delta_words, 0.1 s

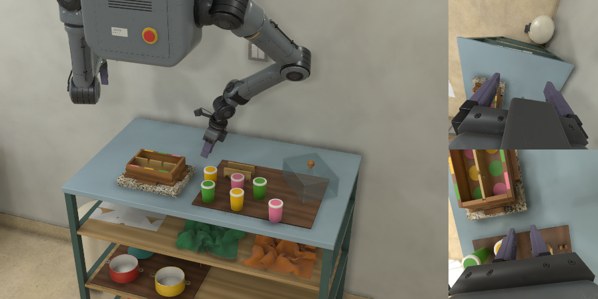R -68 1172 2028, -32 94 11, 33 0 94, 30. L -502 1010 2267, 1 100 0, 29 -1 96, 94. Base. Camera 1288, 0 50 87, 100 0 0

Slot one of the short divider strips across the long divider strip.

R right 52 down 6 away 4 L right 0 B500500500
